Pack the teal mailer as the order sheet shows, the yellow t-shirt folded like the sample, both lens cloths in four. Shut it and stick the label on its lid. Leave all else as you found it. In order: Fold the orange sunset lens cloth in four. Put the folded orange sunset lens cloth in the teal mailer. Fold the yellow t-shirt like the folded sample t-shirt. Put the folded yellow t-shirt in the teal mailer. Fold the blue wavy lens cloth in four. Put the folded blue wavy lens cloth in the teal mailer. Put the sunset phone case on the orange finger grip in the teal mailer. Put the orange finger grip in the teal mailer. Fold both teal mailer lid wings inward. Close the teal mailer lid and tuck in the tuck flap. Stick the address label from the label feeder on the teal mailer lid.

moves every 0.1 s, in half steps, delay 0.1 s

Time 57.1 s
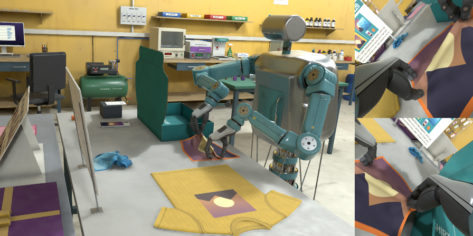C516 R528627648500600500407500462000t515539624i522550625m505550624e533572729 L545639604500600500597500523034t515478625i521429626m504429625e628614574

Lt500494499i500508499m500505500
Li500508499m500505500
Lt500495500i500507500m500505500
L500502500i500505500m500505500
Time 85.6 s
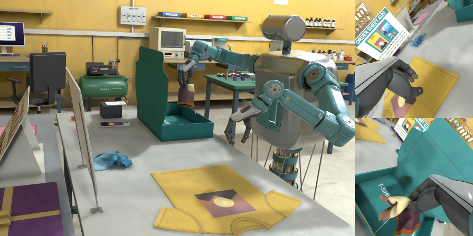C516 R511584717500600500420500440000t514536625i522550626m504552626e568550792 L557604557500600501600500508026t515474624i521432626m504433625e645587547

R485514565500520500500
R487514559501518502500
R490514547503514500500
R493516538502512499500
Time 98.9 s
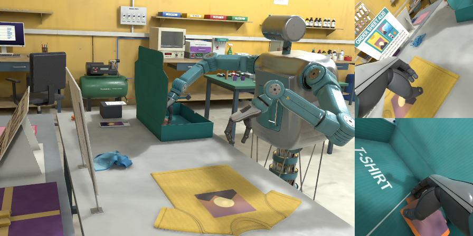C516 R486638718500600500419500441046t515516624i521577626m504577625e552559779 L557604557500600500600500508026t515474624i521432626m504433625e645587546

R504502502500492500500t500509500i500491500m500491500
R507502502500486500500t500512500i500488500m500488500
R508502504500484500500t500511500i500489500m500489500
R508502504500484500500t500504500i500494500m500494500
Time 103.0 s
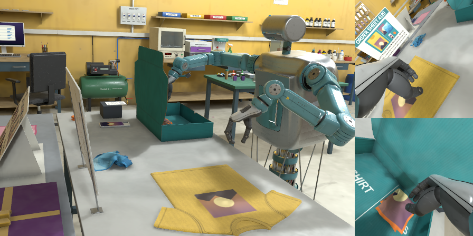C516 R484609730500600500413500450017t515530624i521563626m504563625e561552788 L557604557500600500600500508026t515474624i521432626m504433625e645587546

B502523500
B502532500
B502541499
R500500500 B503548499
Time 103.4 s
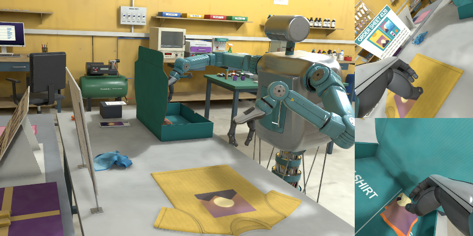C516 R487609722500600500413500450017t515530624i521563626m504563625e564553779 L559604549500600500600500509026t515474624i521432626m504433625e648587538

B504554499
B504559499
B504564499
B504567499
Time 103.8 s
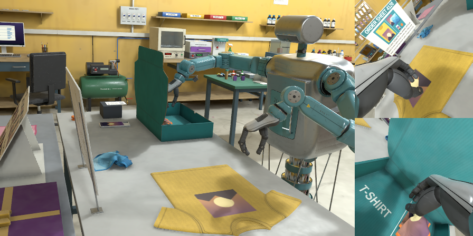C516 R493609700500600500413500450017t515530624i521563626m504563625e571553757 L566604527500600500600500508026t515474624i521432626m504433625e654587516

B505568499
B505568499
B505567499
B504565499
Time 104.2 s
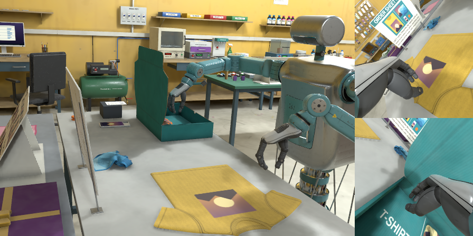C516 R501609675500600500413500450017t515530624i521563626m504563625e580553729 L573604502500600501600500508026t515474624i521432626m504433625e662587487

B504561500
B504556500
B503549499
B503542499
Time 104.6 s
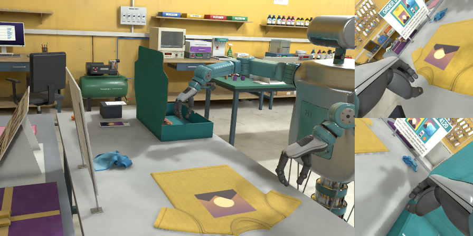C516 R510609646500600500413500451017t515530624i521563626m504563625e587553702 L582604472500600501600500508026t515474624i521432626m504433625e670587461

B502535500
B502526500
B501517500
B500507500
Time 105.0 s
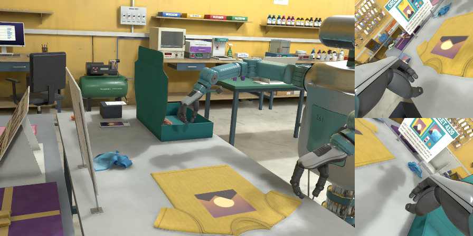C516 R515609631500600501413500451017t515530624i521563626m504563625e592553687 L586604457500600501600500508026t515474624i521432626m504433625e674587446

hold
hold
hold
hold
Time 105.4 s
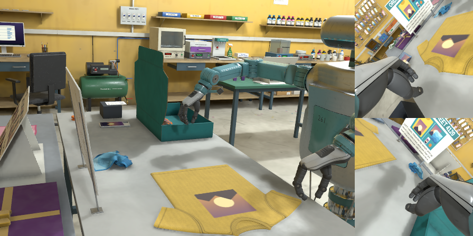C516 R515609630500600500413500451017t515530624i521563626m504563625e593553686 L586604456500600500600500508026t515474624i521432626m504433625e675587444

hold
hold
R497504484t500499500i500502500m500502500 L487504503500498500500t500501500i501499500m500499500
R494508465500502500500t500493500i500508500m500508500 L472510508500496500500t500507500i501494500m500493500
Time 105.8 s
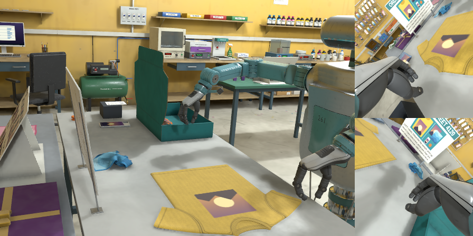C516 R515609629500600500413500451017t515530624i521563626m504563625e593553686 L586604456500600500600500508026t515474624i521432626m504433625e675587444

R490512448500504500500t500487500i500513500m500513500 L459516511500496500500t500512500i500489500m500488500
R489512438500504500500t500486500i500514500m500514500 L452518515500494500500i500490500
R489512428500504500500 L445520515500492500500
R488516421500504500500 L439522518500492500500
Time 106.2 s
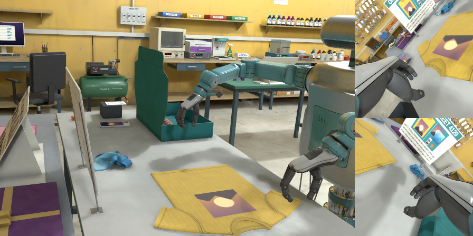C516 R513611620500600500412500453040t515519624i521575626m504575625e587553681 L579607458500600501599500511046t515483625i521423626m504422625e667590447

R486518415500506500500 L433524520500492500500
R485518411e451500436 L430526520498492501500
R485520408498506501500e453498430 L427526520498490501500
R485520408498506501500e456506427 L427528520498490501500
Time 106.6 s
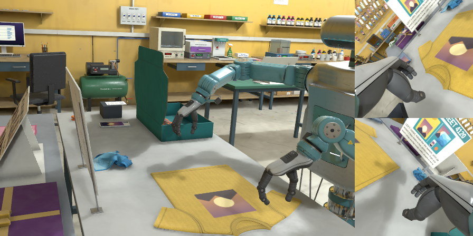C516 R510615602500600501410501456049t515515624i521579626m504579625e576553669 L565612462500600501599499517050t515486624i521421626m504421625e654593452

R485522411500506500500e462512427 L430528520498490501500
R484522414500504500500e465514422 L432530519500492500500
R484520419500504500500e472512424 L436526518500492500500
R485522426498504501500e478514427 L442526515498492501500
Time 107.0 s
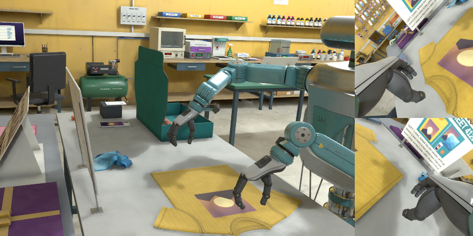C516 R506619583501600500409501459049t515515624i521579626m504579625e567555653 L550618466501600500597499524050t515486624i521421626m504421625e641594460

R485524436498504501500 L449528514498492501500
R486522446500504500500 L457528511500494503500
R487522454500504500500 L462526508501494502500
R486524459500504503500 L468526506
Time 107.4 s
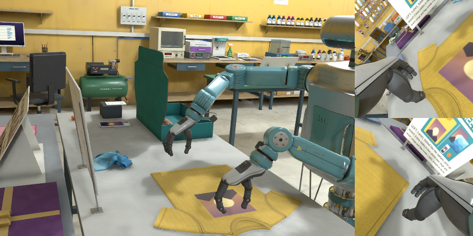C516 R503624570501600500407501462049t515515624i521579626m504579625e563558639 L539624470500600500596500529050t515486624i521421626m504421625e633593467

R485526463 L468526506498496501500
R486526465500502500500 L471526503498496501500
R486526468500504500500 L475526505500496500500
R488526473 L480526504500496500500
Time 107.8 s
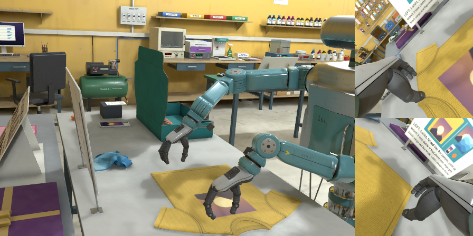C516 R500628562500600500407500464049t515515624i521579626m504579625e562562629 L533629471500600500595500532050t515486624i521421626m504421625e627593473

R492524481 L484524503
R494522487 L488520502
R496518493 L494518500500498500500
R500516497 L498516501
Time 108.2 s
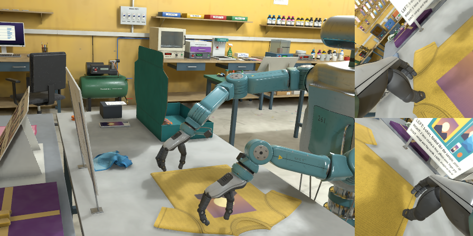C516 R497634557500600500406500465049t515515624i521579626m504579625e563566622 L529634471501600500594499534050t515486624i521421626m504421625e625592476

R498514501 L501516502
R500514500 L500512500
R500510500 L500510500
R500508500 L500508500
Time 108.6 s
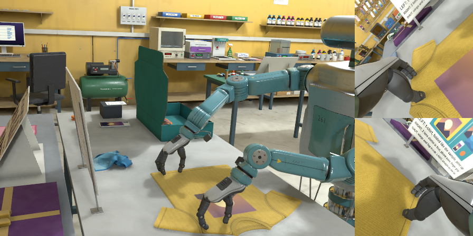C516 R497637557500600500406500465049t515515624i521579626m504579625e563568620 L529637472501600500594499534050t515486624i521421626m504421625e624593477

hold
hold
hold
Rt500506500i500495500m500495500 L500502500t500494500i500505500m500505500
R501504502
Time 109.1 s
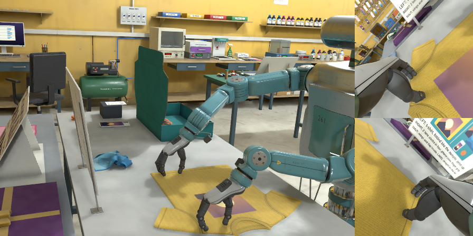C516 R497638557500600500406500465049t515515624i521579626m504579625e563568620 L529638472500600500594500534050t515486624i521421626m504421625e624593477

Ri500494500m500495500 Li500506500m500505500
Rt500504500i500494500m500495500 L500502500t500495500i500506500m500505500
Ri500494500m500495500 Li500506500m500505500
Rt500503500i500494500m500495500 Lt500496500i500506500m500505500
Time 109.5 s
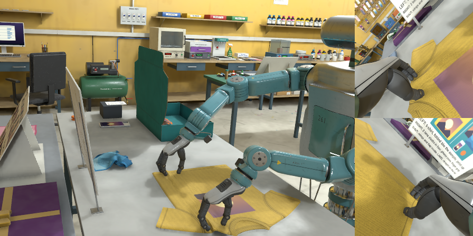C516 R498638557500600500406500465037t516521624i521572626m504572625e563568620 L529638472500600500594500534036t515479625i521428626m504428625e625593478

Rt500504500i500494500m500495500 Lt500495500i500506500m500505500
Ri500494500m500495500 Lt500495500i500506500m500505500
Rt499504500i500493499m500495500 Lt500495500i500506500m500505500
Rt499504500i500493499m500495500 Lt500495500i500506500m500505500
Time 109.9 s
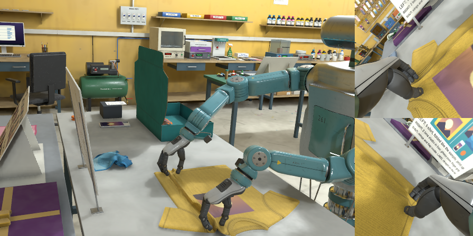C516 R498638557500600500406500465027t516524624i521566626m504566625e563568620 L529638472500600500594500534025t515475625i521435626m504434625e625593478

Rt500504500i500494500m500495500 Lt500494500i500507500m500505500
Rt500505500i500496500m500495500 Lt500494500i500507500m500505500
Rt500505500i500495500m500495500 Lt500494500i500507500m500505500
Rt500505500i500495500m500495500 Lt500494499i500507499m500505500
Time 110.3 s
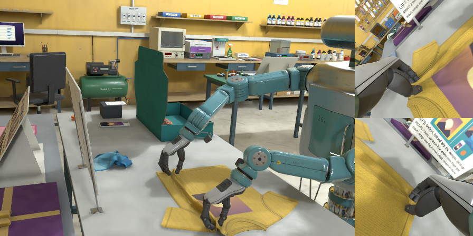C516 R498638557500600500406500465017t515528624i521559625m504560625e563568620 L529638472500600500594500534012t515468625i521443626m504440625e625593478

Rt500505500i500495500m500495500 Lt500494499i500507499m500505500
Rt500506500i500494500m500495500 Lt500494500i500507499m500505500
Rt500506500i500494500m500495500 Lm500505500
Rt500507500i500494499m500495500 Lt500494500i499505499m500505500
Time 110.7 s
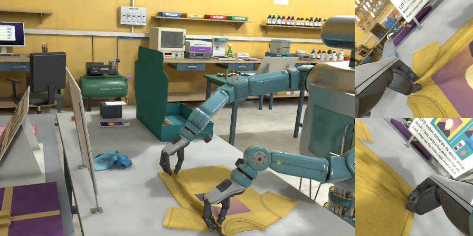C516 R498638557500600500406500465006t516532625i521553626m504554625e563568620 L529638472500600500594500534003t516465625i522448626m504446626e625593478

Rt499508499i500494498m500495500 Lt499498499m500506500
Rt500504499m500494500 Li499503499m500507499
Rt500509497i500494498m500498498 Lt500489497i499506498m500503498
Rt500514496i499491497m500497498 Lt501483495i499508497m500502497
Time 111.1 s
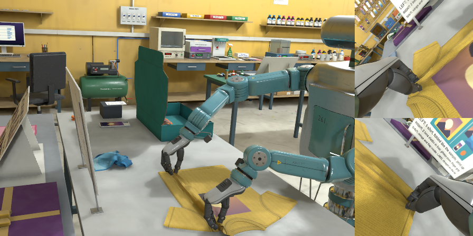C516 R498638557500600500406500465002t516533626i521551626m504550626e563568620 L529638472500600500594500534001t515467626i521450625m504451626e624593477

Rt501518494i499489496m501496497 Lt501480494i499510496m501503497
hold
Ri498490496
hold
R500502500 L499498498
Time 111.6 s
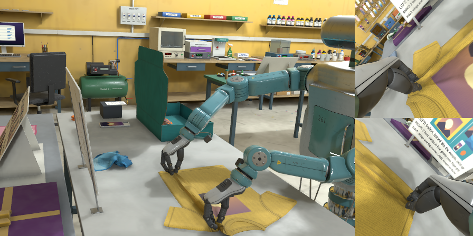C516 R498638557500600500406500465001t516534625i522550625m505550626e563568620 L529638472500600500594499534000t515464625i521449626m505449626e624593478

R498496501 L499494498
R498490501 L499488498
R500482500 L500480500
R500476500e497480503 L500474500
